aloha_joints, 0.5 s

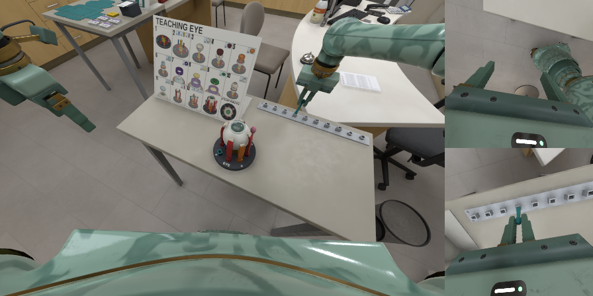R joints 110 34 -118 67 133 -86 77, 612 -286 87, 0 1 -100, -40 -91 -1, 12. L joints 130 78 -105 123 146 -123 64, 383 360 221, -1 0 -100, -42 -91 1, 96. Torso joints 279. Base. Camera 158 3 478, 52 2 -86, 4 -100 0
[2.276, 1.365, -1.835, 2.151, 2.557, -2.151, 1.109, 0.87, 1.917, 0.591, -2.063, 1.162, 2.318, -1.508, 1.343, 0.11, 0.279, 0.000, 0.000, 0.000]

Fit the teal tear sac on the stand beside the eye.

[2.276, 1.365, -1.835, 2.150, 2.556, -2.151, 1.108, 0.87, 1.978, 0.589, -2.059, 1.191, 2.363, -1.569, 1.409, 0.00, 0.279, 0.000, 0.000, 0.000]
